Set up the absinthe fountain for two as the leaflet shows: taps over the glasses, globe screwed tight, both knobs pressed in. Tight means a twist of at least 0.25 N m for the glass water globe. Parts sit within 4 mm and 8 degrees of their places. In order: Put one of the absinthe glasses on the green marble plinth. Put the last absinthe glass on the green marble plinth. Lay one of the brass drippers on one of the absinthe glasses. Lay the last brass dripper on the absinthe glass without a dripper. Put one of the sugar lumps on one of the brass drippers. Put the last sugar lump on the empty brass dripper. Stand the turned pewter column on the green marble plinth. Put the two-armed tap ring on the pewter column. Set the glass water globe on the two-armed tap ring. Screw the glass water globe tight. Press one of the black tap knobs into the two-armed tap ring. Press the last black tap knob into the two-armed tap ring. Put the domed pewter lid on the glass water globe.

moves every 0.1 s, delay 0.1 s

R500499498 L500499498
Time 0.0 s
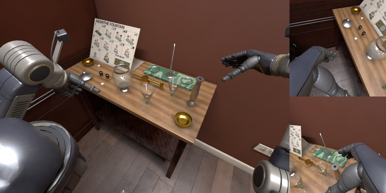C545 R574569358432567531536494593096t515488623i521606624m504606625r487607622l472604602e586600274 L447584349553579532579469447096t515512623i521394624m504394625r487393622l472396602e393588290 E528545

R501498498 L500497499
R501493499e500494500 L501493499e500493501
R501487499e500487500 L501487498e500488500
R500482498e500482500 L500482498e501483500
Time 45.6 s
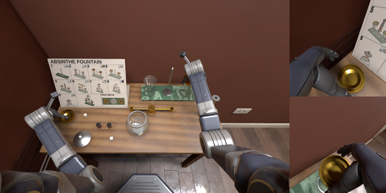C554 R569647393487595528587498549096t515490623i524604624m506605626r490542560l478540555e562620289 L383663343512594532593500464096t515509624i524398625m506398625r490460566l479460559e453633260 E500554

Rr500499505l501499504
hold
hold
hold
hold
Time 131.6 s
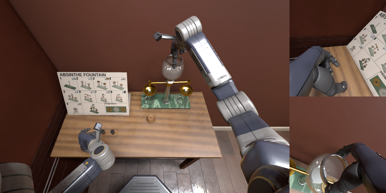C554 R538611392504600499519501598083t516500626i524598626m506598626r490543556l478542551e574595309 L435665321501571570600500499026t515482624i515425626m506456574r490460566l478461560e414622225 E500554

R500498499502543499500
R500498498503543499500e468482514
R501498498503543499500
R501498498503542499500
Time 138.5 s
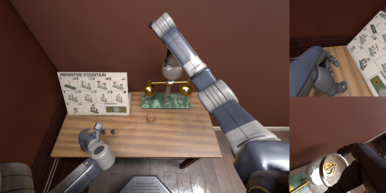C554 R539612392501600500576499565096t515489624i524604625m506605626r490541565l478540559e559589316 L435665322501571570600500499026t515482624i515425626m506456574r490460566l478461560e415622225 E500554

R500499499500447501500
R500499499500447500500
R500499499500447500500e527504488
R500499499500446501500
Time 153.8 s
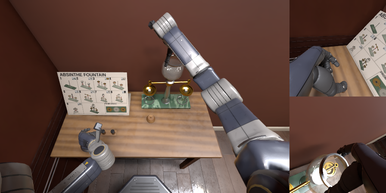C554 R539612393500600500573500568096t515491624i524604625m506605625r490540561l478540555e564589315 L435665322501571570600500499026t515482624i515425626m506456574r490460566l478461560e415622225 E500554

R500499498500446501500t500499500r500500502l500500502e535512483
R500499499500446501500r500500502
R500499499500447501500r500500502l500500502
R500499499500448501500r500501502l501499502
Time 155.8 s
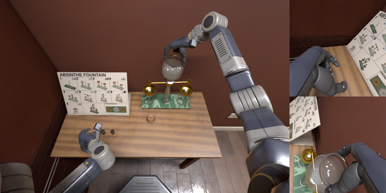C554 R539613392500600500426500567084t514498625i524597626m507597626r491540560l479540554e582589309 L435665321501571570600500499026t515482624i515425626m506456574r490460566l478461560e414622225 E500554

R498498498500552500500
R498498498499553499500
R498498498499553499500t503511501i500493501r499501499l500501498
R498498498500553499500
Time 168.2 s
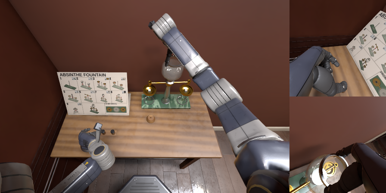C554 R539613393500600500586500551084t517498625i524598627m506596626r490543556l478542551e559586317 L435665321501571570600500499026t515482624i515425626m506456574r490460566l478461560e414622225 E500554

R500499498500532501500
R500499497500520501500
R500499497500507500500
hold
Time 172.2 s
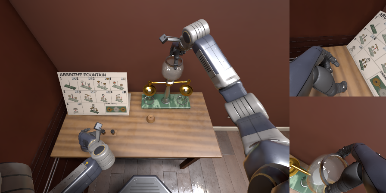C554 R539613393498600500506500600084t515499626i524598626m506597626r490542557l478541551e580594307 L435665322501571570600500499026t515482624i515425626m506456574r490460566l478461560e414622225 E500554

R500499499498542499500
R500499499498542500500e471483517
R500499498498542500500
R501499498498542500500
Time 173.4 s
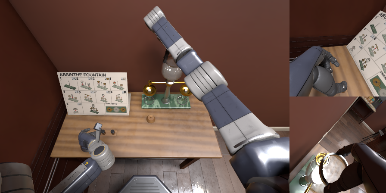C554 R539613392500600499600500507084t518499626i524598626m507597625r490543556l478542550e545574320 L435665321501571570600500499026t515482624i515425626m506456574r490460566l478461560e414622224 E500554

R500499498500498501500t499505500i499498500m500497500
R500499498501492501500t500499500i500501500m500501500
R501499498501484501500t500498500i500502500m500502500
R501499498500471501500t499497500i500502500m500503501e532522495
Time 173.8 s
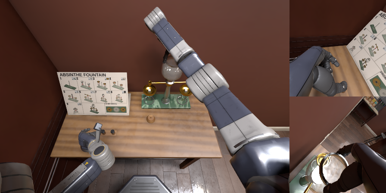C554 R539613392500600500599500515087t519498626i524600626m506599625r490543556l478542550e547576320 L435665321501571570600500499026t515482624i515425626m506456574r490460566l478461560e415622224 E500554

R501500499500461501500t499498499i500502499m500503500
R501500499500455501500
R501500498500450501500e544523484
R501500498501447501500
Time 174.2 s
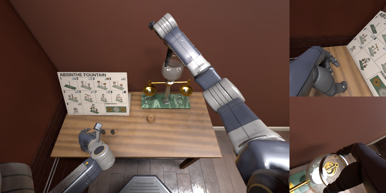C554 R539613392499600499572501569091t518496625i523601626m506602625r490543556l478542550e562587316 L435665322501571570600500499026t515482624i515425626m506456574r490460566l478461560e414622225 E500554

R500500498501446501500
R500499498501446501500i501503499e531509484
R499499497501446501500
R500500498501447501500t500500501i502503499
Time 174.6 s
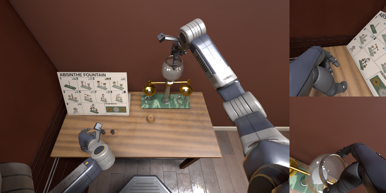C554 R539613392499600499498501600092t518495625i524602626m506602625r490543556l478542550e579594308 L435665322501571570600500499026t515482624i515425626m506456574r490460566l478461560e414622225 E500554

R500500499500448501500
R501499500500449501500e504480509
R501499499501450501500
R501498499501453501500t497503499i499497499m500494500r500497510l501497509
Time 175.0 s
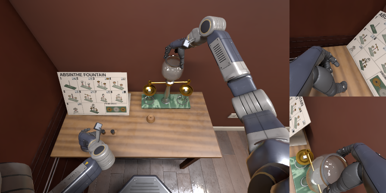C554 R539613392500600499427500569092t518495625i525602626m506602625r490543556l478542550e584590308 L435665322501571570600500499026t515482624i515425626m506456574r490460566l478461560e414622225 E500554

R500499499500459501500t497505500i499502500m500499500
R499499499500468500500i499499500m500497500l501498507
R499499498501483500500t500510502i499496502m500494501r500500499l500501500
Rt500518502i499490503m500490500l501500497
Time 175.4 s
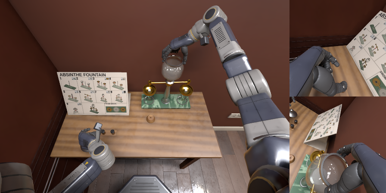C554 R539613392499600499402499520088t516497625i524602625m506599625r490540565l479539559e576577316 L435665322501571570600500499026t515482624i515425626m506456574r490460566l478461560e414622225 E500554

Rr500500497l501500497
Rt499519501i499492501m500491500r500500497l501501498
Rl500500498
Rr500500497l500500498
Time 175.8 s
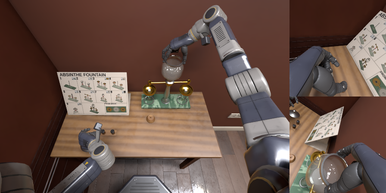C554 R539613392499600500402499519083t517499626i524598627m506597626r490540561l479540556e575577317 L435665322501571571600500499026t515482624i515425626m506456574r490460566l478461560e414622225 E500554

R498499500l500500498
Rr500501497l500501498
hold
hold
R498499500500514500500t498519501i500494501r500501498l500501498
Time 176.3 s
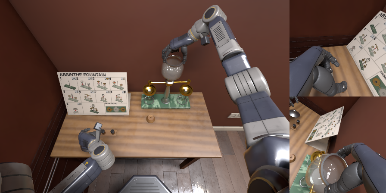C554 R539613393499600500402499519083t517499626i524597626m506597626r490541558l479540553e574576317 L435665322501571571600500499026t515482624i515425626m506456574r490460566l478461560e414622225 E500554

R498499499499529500500
R499499499500537500500e523527481
R499499499500540500500t500519501i499495501r499502499
R498499499500542500500
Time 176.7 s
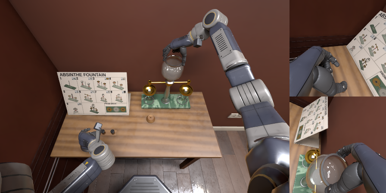C554 R539613392499600499415500552083t515499625i525597626m506597626r490542556l478541551e581585311 L435665322501571570600500499026t515482624i515425626m506456574r490460566l478461560e414622225 E500554

R498499500500543500500
R499499500500542500500t504518501i498494501m499490500
R499499500499542500500t507519501e496502501
R500499500499543500500
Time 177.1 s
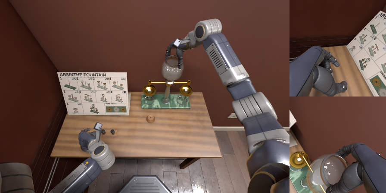C554 R538613392499600500462500592083t511499625i525597627m507598625r490543556l478541551e585592306 L435665322501571571600500499026t515482624i515425626m506456574r490460566l478461560e414622225 E500554

R500499499500498500500t511519501
Rt513519502i497495501
hold
Rt499518501i499493501
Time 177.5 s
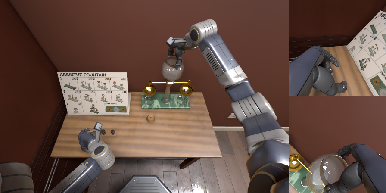C554 R539613392498600500474500597083t520500625i523598626m505597625r490543556l478541551e585592306 L435665322501571570600500499026t515482624i515425626m506456574r490460566l478461560e415622225 E500554

hold
Rt497517501i500493502
R498500499500505500500
R499500499500510500500
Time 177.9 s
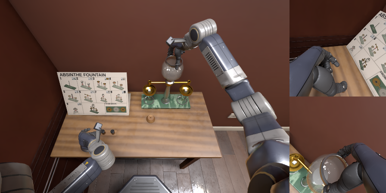C554 R538613392498600499475500597083t519500626i522598626m505597625r490543556l478541551e584592306 L435665322501571570600500499026t515482624i515425626m506456574r490460566l478461560e414622225 E500554

R499500499500513500500
R500500499500514500500
R500500499500510500500t506518501i498493501
R501500499t510518502
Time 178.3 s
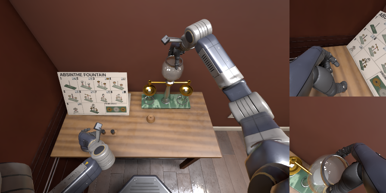C554 R538613392498600500491500600084t510500625i525598627m507598626r490543556l478541551e583593307 L435665322501571571600500499026t515482624i515425626m506456574r490460566l478461560e414622225 E500554

Rt514518502
hold
Rt515519502i496495501m498489500
hold
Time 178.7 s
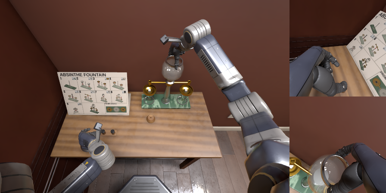C554 R538613392498600500493500600083t511499625i525597627m507598626r490543556l478541551e583593307 L435665322501571570600500499026t515482624i515425626m506456574r490460566l478461560e414622225 E500554

Rt513517501i497495501m498490500
Rt506507501i499497500m499495500
Rt499499500i501500500m500500501
Rt499498500i500501500m500502500
Rt499498500i500503500m500503500
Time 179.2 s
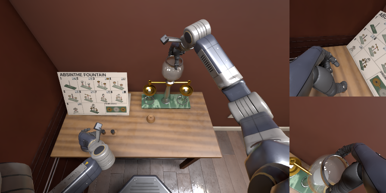C554 R538613392498600500494500600087t511497625i526598626m508599626r490543556l478541551e583593307 L435665322501571570600500499026t515482624i515425626m506456574r490460566l478461560e415622225 E500554

Rt500497500i499502500m500504500
Rt502494499i499503499m500505500r500499502l500499502
Rt503494499i498505499m499504500r500498506l501498505
Rt503495499r500499504l500499504
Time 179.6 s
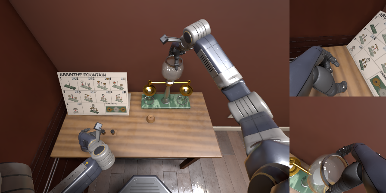C554 R538613392498600500495500600096t512492624i525602626m508604626r490543557l478541552e583593307 L435665322501571570600500499026t515482624i515425626m506456574r490460566l478461560e414622225 E500554

Rt502497499r501497504l501498503
Rr501498504l501499504
Rt501499500
Rr500500502l500501503
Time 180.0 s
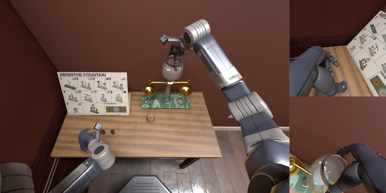C554 R538613392498600500495500600096t514488623i524604625m507606626r491539563l479538557e583593307 L435665322501571570600500499026t515482624i515425626m506456574r490460566l478461560e414622225 E500554

Rr499500502l500500501
Rl500500501
Rr500501501
Rr500501501
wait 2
R500491499 L500511499
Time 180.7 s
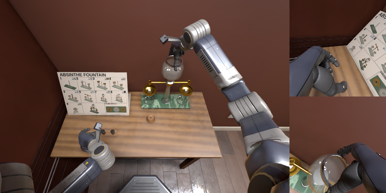C554 R538613392498600500495500600096t515488623i524604625m507606626r490540566l479539560e583593307 L435665322501571570600500499026t515482624i515425626m506456574r490460566l478461560e414622225 E500554

R501484498500501500500t500504501i500498500m500496499 L500525499
R501482495501505503500t500505502i500498501m500498500 L501539499
R502484491503510506500t500502501m500498500 L501548499e509507510
R504491487504513508500t500501500m500499500 L501542499e508507510
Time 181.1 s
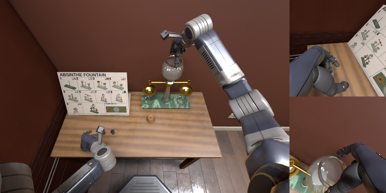C554 R538608392496600501499499600096t515491624i523600626m507603625r490540566l479539560e583591308 L435676322501571571600500499026t515482624i515425626m506456574r490460566l478461560e416623226 E500554

R506496482504515509500 L501529499499500500500e508506507
R509494476505516510500 L500515498
R512488471505515510500
R513486466504515509500e510515482
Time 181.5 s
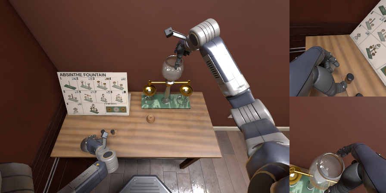C554 R540604384484598510521493597095t515492624i523602626m507602625r490540566l479539560e585598302 L435690322501571570600500499026t515482624i515425626m506456574r490460566l478461560e419625229 E500554

R512489463504515509500 L500499499
R507499465505514510500
R501511468505513511500
R494525470505513511500
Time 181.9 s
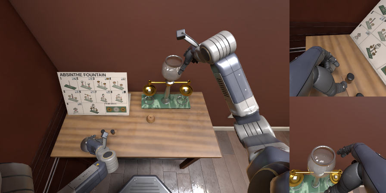C554 R545600370473593523544491589095t515492624i523602626m507602625r490540566l479539560e588607292 L435690322501571570600500499026t515482624i515425626m506456574r490460566l478461560e419625229 E500554

R488535472506513512500e480540453
R484541473506512512500e471540442
R484543474506511512500e463535434
R485537479505510510500e460526438
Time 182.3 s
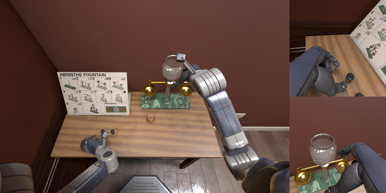C554 R540614359462585538562493578095t515492624i523602626m507602625r490540566l479539560e578625271 L435690322501572570600500499026t515482624i515425626m506456574r490460566l478461560e419625229 E500554

R488530483504508508500
R489526485503507507500
R490525486503506507500
R490524487503506506500e436491451
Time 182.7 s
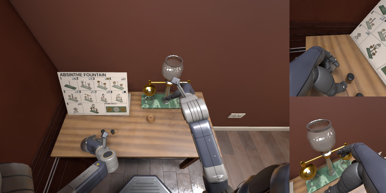C554 R534628352457576549573497568095t515492624i523602626m507602625r490540566l479539560e556633245 L435690322501571570600500499026t515482624i515425626m506456574r490460566l478461560e419625230 E500554

R493519488503505504500
R496510493501502502500
R500503498500501501500
hold
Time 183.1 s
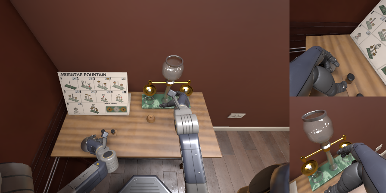C554 R531636348456571554577499564095t515492624i523602626m507602625r490540566l479539560e537630230 L436690322501571570600500499026t515482624i515425626m506456574r490460566l478461560e420626230 E500554

R501500499
hold
R500499498
hold
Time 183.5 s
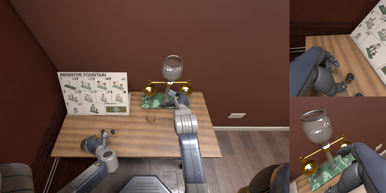C554 R531636348456571555577500563095t515492624i523602626m507602625r490540566l479539560e536630229 L435690322501572570600500499026t515482624i515425626m506456574r490460566l478461560e419626229 E500554

R501499498
hold
hold
L501504503
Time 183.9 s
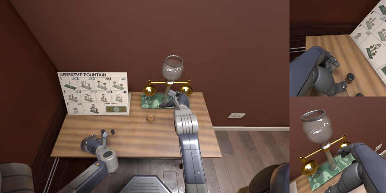C554 R531636348456571555577500563095t515492624i523602626m507602625r490540566l479539560e536630229 L435690322501571570600500499026t515482624i515425626m506456574r490460566l478461560e420626229 E500554

L501509509
L502514514
L502517517501500501500
L502516516
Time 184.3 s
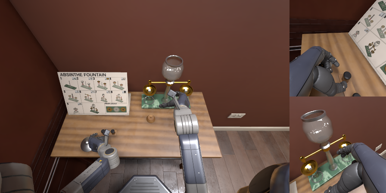C554 R531636348456571555577500563095t515492624i523602626m507602625r490540566l479539560e536630230 L436695327501571570600500499026t515482624i515425626m506456574r490460566l478461560e424628232 E500554

L501513513500500500500
L500509508
L500505504
hold
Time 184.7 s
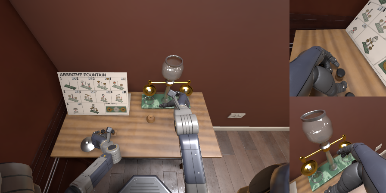C554 R531636348456571555577500563095t515492624i523602626m507602625r490540566l479539560e536630229 L436700332501571570600500499026t515482624i515425626m506456574r490460566l478461560e430631235 E500554

L501500500
Lt500496501i500505500
Lt499488500i500513500
L500499499i500513500
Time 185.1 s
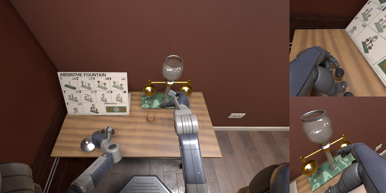C554 R531636348456571555577500563095t515492624i523602626m507602625r490540566l479539560e536630229 L436701333501571570600500499023t515480625i515428626m506456574r490460566l478461560e432631236 E500554

Lt500488500
Lt500499500i500503499
Lt501490497i502515495m500500498r500500499l500500499
Lt503478491i505526489m500500497r500500497l501500497
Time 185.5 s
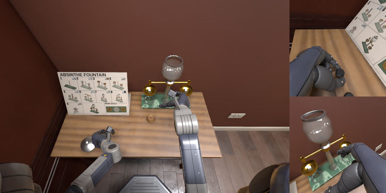C554 R531636348456571555577500563095t515492624i523602626m507602625r490540566l479539560e536630229 L436701333501571570600500499010t515472625i515436626m506456574r490460566l478461559e431631236 E500554

Lt504469486i506532484m500500497
Li505531485m500500497r500500497l501499497
Lt504469487i502531485m500500497r500500497l501499498
Lt505469487m500500497l501500498
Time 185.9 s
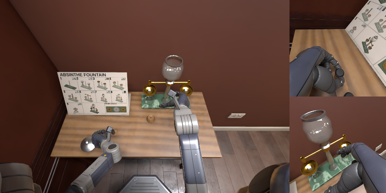C554 R531636348456571555577500563095t515492624i523602626m507602625r490540566l479539560e536630229 L436701333500571570600500499007t514470623i517438625m506456570r490460562l479460556e431631236 E500554

Lt506469487m500500497r500500497l500500498
hold
Lm500500497r500499497l500500498
Rt500499500i499501500m499494500
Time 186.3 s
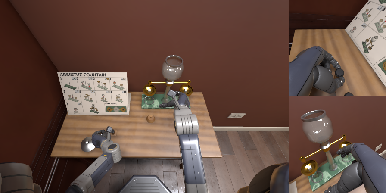C554 R531636348456571555577500563095t515492624i523602626m507602625r490540566l479539560e536630229 L436701333501571570600500499007t514470623i517438625m506456567r490460559l479460554e432631236 E500554

Rt500498500i496502499m498475494 Lm500500497r500499498l500499498
Rt500497499i493503498m498452475
Rt500497499i493503498m500451455
Ri496504498m502471461 Lt506469487i505532485m500499499r500499499l500499499
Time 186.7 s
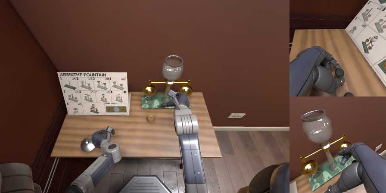C554 R531636348456571555577500563078t515489623i518601625m504562610r490540566l479539560e536630229 L436701333501571570600500499007t514470623i517438625m506456564r490459557l478459552e431631236 E500554

Rm501490479
Rm500498493
Rm500499495
hold
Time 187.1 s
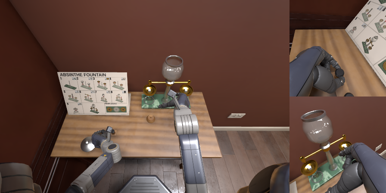C554 R531636348456571555577500563070t515488623i516601625m506544578r490540566l479539560e536630229 L436701333500571570600500499008t515470624i516438625m506455563r490458556l478458551e432631236 E500554

hold
hold
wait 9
Rt500512501i499494500 L501493499
Rt500517501i499489500 L501486499
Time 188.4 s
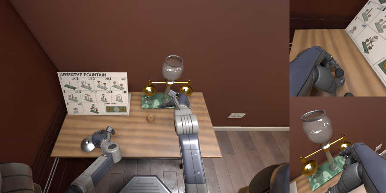C554 R531636348456571555577500563070t515488623i516601625m506543575r490540566l479539560e536630229 L436701333501571570600500499008t515470624i515438625m506455563r490458556l478458551e432631236 E500554

Rt500515501 L501478500
Rt500513500 L504472502500501500500
Rt500514500i500493499 L514470511500504500500
Rt500513500i500489500 L525470521500507500500
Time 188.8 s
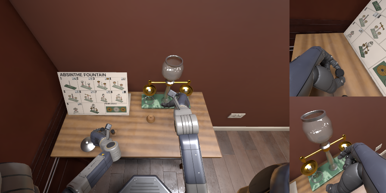C554 R531636348456571555577500563046t515506624i515590625m506543575r490540566l479539560e536630229 L437692334501571570600500498008t516470624i515438625m506455563r490458556l478458551e429630234 E500554

Rt500504500i500488500 L532471528500509500500
Rt500502500i500495500 L535473529500510500500
Rt500502500i500496500 L536474529501510500500
Rt500502500 L536474529501510500500
